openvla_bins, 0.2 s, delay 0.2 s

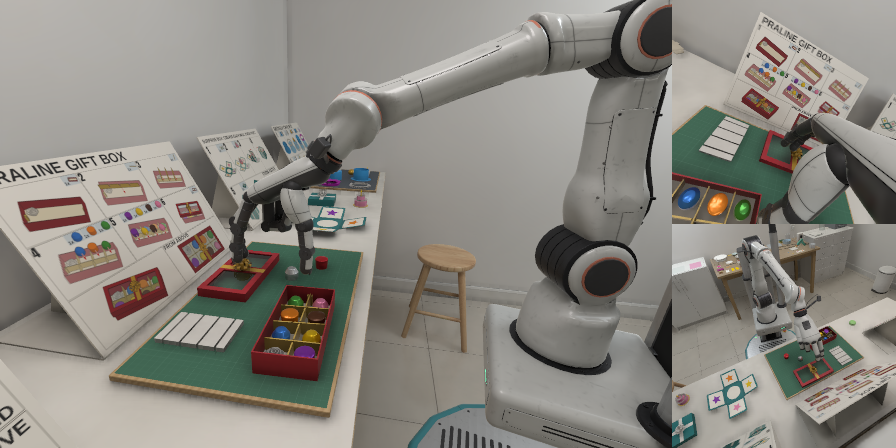R -117 61 613, -7 97 22, -94 -14 32, 116, tips 22 -1 177, 34 135 179, 8 139 178, -14 57 94, -30 56 85. Base. Camera 358, 3 -94 -33

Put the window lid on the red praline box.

104 127 151 135 119 122 191 129 131 128 128 128 128 128 128 128 128 128 128 128 128 128 128 128 128
